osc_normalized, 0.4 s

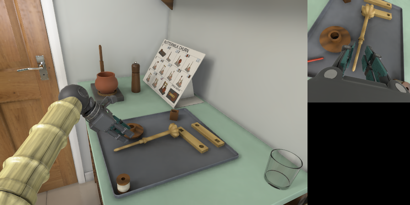R 590 -485 78, 63 -22 -75, -34 -94 -1, 31. Base. Camera 235 -982 521, 63 62 -46, 71 -70 3

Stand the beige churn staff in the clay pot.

[0.051, -0.034, -0.125, -0.018, 0.003, -0.014, 0.45, 0.000, 0.000, 0.000]
